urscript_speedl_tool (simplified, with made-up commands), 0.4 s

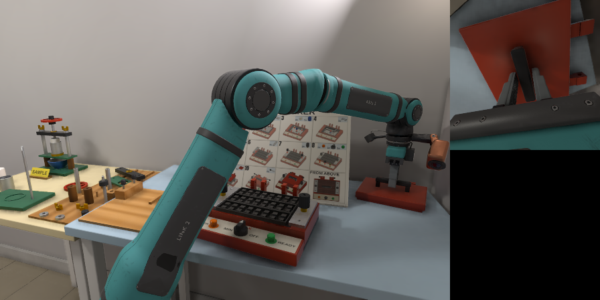R 529 325 844, 0 100 0, 59 0 81, 27. Camera 368, -1 24 97, 100 2 0

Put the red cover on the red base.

speedl(in_tool([-0.002, -0.002, -0.037, 0.00, 0.00, 0.00]), a=5)
rq_move(254)
